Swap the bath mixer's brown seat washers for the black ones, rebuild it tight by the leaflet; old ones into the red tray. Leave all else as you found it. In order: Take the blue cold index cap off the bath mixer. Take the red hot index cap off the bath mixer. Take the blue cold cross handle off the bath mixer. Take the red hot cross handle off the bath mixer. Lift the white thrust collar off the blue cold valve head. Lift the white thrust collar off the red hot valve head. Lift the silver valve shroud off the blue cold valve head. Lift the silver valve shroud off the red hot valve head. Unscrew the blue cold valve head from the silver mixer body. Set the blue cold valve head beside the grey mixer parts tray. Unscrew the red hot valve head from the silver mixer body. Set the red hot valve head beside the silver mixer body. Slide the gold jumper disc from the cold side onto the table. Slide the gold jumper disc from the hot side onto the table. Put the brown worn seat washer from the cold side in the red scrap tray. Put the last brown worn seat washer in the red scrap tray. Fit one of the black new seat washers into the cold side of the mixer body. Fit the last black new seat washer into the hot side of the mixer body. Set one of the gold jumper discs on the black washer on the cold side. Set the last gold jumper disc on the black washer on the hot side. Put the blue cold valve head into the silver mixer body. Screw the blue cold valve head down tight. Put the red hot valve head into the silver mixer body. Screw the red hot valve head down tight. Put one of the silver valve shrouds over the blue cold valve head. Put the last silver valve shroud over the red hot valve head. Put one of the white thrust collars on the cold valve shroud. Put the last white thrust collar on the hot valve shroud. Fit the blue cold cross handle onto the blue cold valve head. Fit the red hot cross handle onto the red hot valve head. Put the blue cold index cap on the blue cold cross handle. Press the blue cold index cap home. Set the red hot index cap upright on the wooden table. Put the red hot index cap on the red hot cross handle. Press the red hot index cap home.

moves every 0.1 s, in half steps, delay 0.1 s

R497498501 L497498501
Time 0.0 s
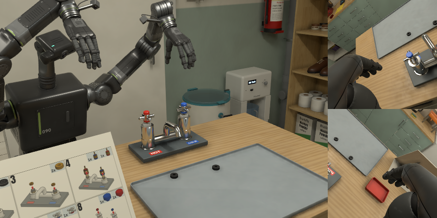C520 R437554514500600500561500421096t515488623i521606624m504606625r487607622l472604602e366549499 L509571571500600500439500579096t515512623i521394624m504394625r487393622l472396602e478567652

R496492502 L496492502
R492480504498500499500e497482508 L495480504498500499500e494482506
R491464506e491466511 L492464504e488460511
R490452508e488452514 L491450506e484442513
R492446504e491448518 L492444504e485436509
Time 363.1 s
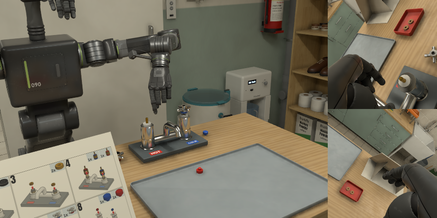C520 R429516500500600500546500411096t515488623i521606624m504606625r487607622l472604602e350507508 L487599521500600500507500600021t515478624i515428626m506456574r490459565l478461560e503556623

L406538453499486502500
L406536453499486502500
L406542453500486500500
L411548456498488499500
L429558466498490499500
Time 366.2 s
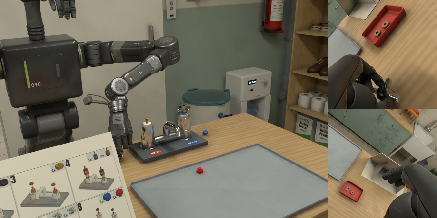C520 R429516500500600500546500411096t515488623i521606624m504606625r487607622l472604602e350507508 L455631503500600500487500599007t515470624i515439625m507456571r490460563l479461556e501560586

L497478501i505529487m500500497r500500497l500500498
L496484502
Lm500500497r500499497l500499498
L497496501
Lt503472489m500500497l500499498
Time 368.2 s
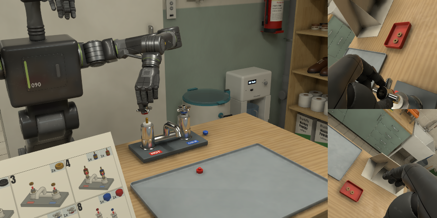C520 R429516500500600500546500411096t515488623i521606624m504606625r487607622l472604602e350507508 L480596517500600499521501598008t515470624i517439625m507455563r490457556l478458551e503553616

hold
hold
hold
L499508502
L501518503501500503500
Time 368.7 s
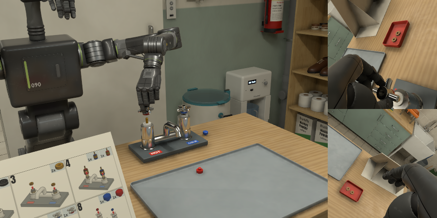C520 R429516500500600500546500411096t515488623i521606624m504606625r487607622l472604602e350507508 L481597518501600500523500597008t515470624i517439625m507455563r490457556l478458551e503553616

L499522502t505472488
L498516499
L497514501e499496502
L497514501e499496504
L497512501e501502503
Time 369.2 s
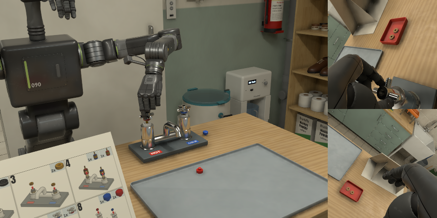C520 R429516500500600500546500411096t515488623i521606624m504606625r487607622l472604602e350507508 L481603518499600500523500597008t517470624i516438625m507455563r490457556l478458551e504554617

L497514501
hold
hold
L497498501
L497492501
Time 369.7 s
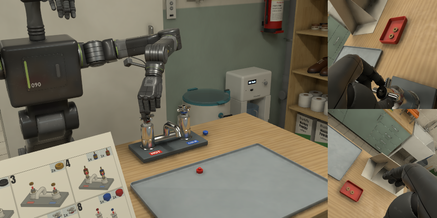C520 R429515500500600500546500411096t515488623i521606624m504606625r487607622l472604602e350507508 L481604518500600500523500597008t517470623i516439625m507455563r490457556l478458551e504555617

L497492501
L496492502
L496492502498500499500
hold
hold
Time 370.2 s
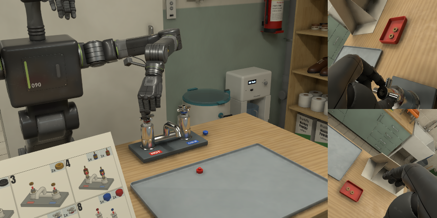C520 R429516499500600500546500411096t515488623i521606624m504606625r487607622l472604602e350507508 L481604518500600500523500597008t517470623i516438625m507455563r490457556l478458551e504555617

Lt501485496i502516495
Lt500501500i500501500
Li500499500
Lt500501500i500499500
L497482501t500501499i500499499
L497466501500498500500t500502499i500498499
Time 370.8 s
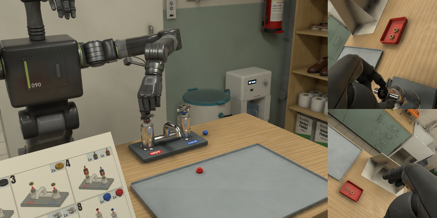C520 R429515500500600500546500411096t515488623i521606624m504606625r487607622l472604602e350507508 L481603518500600500523500597012t517472624i516435626m507455563r490457556l478458551e504555617

L502444504500496500500t500508500i500492499m500501504r500500503l500501503
L510432507500492500500t499507501i499493500m500502507r500501504
L525442516500484500500t498504501m500502507r500502507l501502506
L537466524501476498500m500500506l500501503
L550492530501468498500m500499504r499499503l500500503
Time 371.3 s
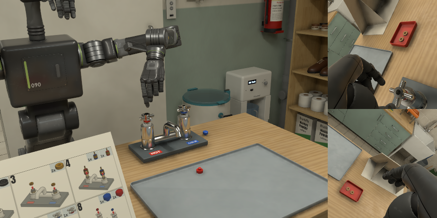C520 R429516500500600500546500411096t515488623i521606624m504606625r487607622l472604602e350507508 L486590521500600500512500599021t515479624i515428625m507457571r490459563l478460556e503553620

L556508535500464500500r500500502l500500502
L560516537500462500500m500500502r500500502
L561518538500462500500
L561518535501462498500r500501501l501500501
L561518535501462498500r500501501
